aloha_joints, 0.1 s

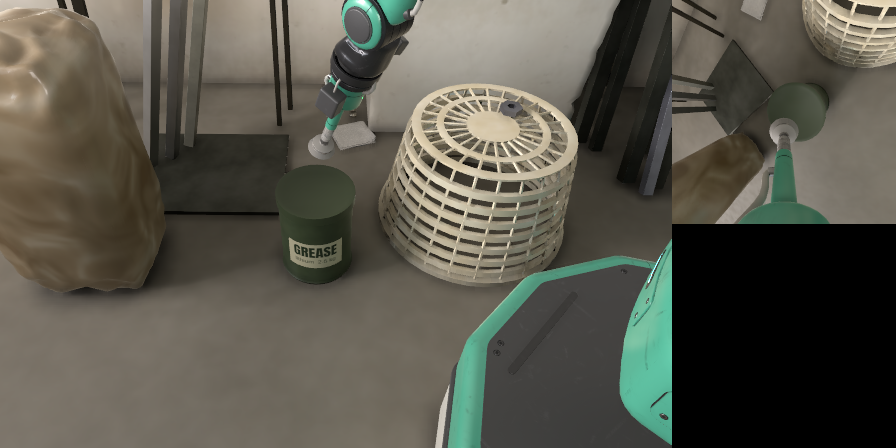R joints 1 48 19 82 -4 8 -96, 632 -14 295, 38 -2 -92, -92 -14 -38, 40. Torso joints 224. Camera 159 427 796, 49 -49 -73, -70 -71 1
[0.020, 0.832, 0.332, 1.438, -0.062, 0.146, -1.671, 1.00, 0.224]

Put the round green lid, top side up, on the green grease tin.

[0.020, 0.776, 0.372, 1.487, -0.131, 0.066, -1.600, 1.00, 0.224]
